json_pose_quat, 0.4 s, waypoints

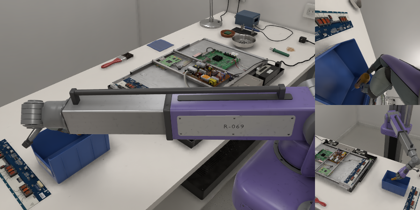R 721 331 953, -3 -56 -83, 100 -6 0, 6, tips 15 27 122, 16 62 122, 7 34 77, -8 30 70, -17 31 62. Camera -45 626 1596, 57 -56 -59, -71 -70 -2
{"arm": {"position": [0.721, 0.331, 0.953], "rotation": [0.203, 0.696, 0.655, -0.213], "gripper": 0.006, "thumb": [0.015, 0.027, 0.122], "index": [0.016, 0.062, 0.122], "middle": [0.007, 0.034, 0.077], "ring": [-0.008, 0.030, 0.070], "little": [-0.017, 0.031, 0.062]}}

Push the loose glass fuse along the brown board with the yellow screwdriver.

{"arm": {"position": [0.721, 0.329, 0.955], "gripper": 0.000, "thumb": [0.014, 0.032, 0.120], "index": [0.017, 0.057, 0.121], "middle": [0.007, 0.033, 0.078], "ring": [-0.008, 0.029, 0.068], "little": [-0.016, 0.031, 0.063]}}
